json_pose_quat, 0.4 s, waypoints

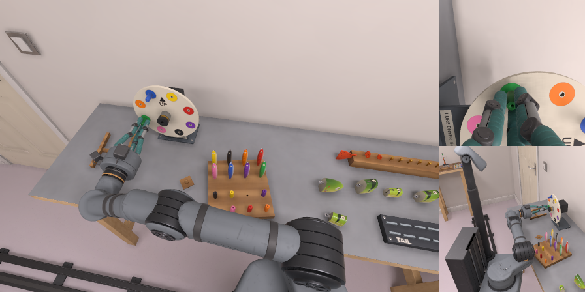R 285 709 132, 92 39 0, -26 60 75, 12. Base. Camera -1 207 670, 51 33 -79, 55 -84 0
{"arm": {"position": [0.285, 0.709, 0.132], "rotation": [0.573, 0.156, 0.688, 0.416], "gripper": 0.012}, "base": [0.000, 0.000, 0.000]}

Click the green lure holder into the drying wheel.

{"arm": {"position": [0.295, 0.712, 0.131], "rotation": [0.573, 0.157, 0.689, 0.416], "gripper": 0.000}, "base": [0.000, 0.000, -0.001]}
